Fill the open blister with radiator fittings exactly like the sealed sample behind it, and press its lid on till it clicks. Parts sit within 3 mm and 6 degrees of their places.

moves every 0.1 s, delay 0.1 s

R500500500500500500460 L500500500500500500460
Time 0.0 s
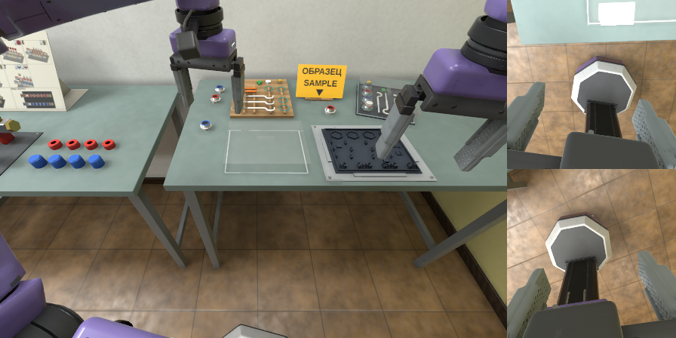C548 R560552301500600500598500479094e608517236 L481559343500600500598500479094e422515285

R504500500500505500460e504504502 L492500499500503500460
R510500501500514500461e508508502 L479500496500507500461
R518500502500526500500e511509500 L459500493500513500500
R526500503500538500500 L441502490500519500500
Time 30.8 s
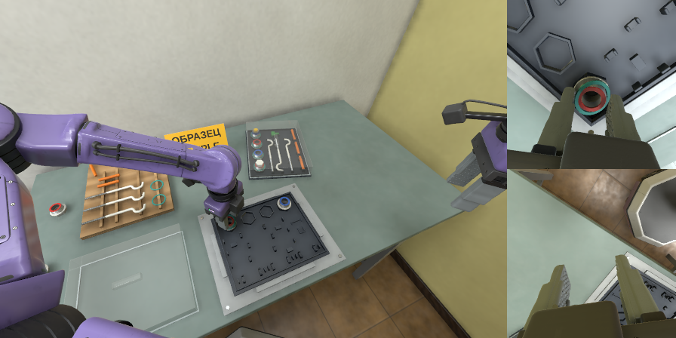C548 R596581306500600500460500408050e627538229 L484633321500600500451500413035e408547303

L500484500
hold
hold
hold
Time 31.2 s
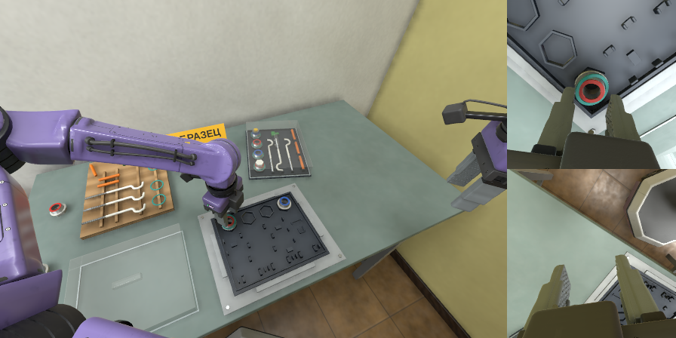C548 R596581306500600500460500408050e627538230 L484629321500600500451500413035e407546302

L500500500500493500517
L500500500500485500500
L500501500500475500500
L500501500500468500500
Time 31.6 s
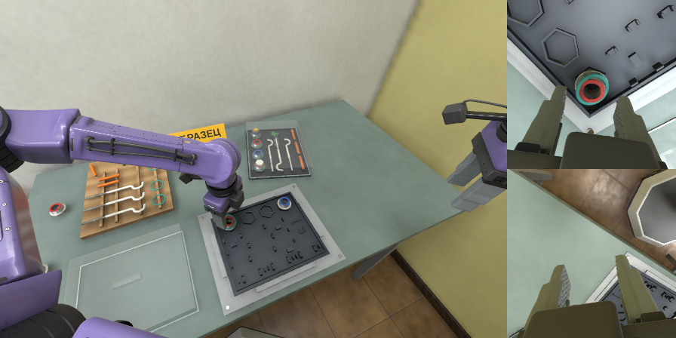C548 R596581306500600500460500408050e627538230 L484629321500600500459500409052e407545301

L500501500500463500500e504491498
L500501500500461500500
L500501500500461500500
L500501500500461500500
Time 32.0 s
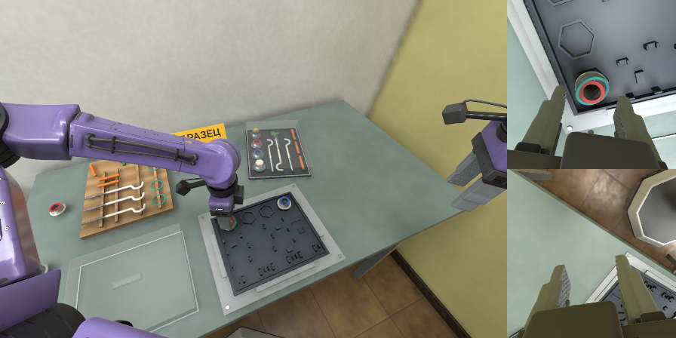C548 R596581306500600500460500408050e627538229 L484629321500600500498500400052e409542301

L500501500500461500500e505488497
L500501500500461500500
L500501500500461500500
L500501500500461500500e508488497
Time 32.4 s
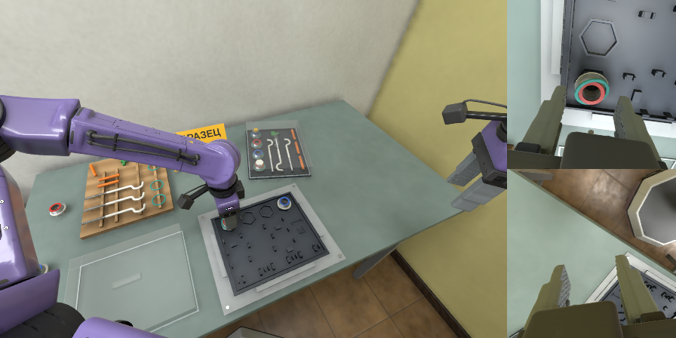C548 R596581306500600500460500408050e627538230 L484630321500600500540500408052e411538300

L500501500500461499500
L500501500500461499500
L500501499500461500500
L500501500500463500500e509488496
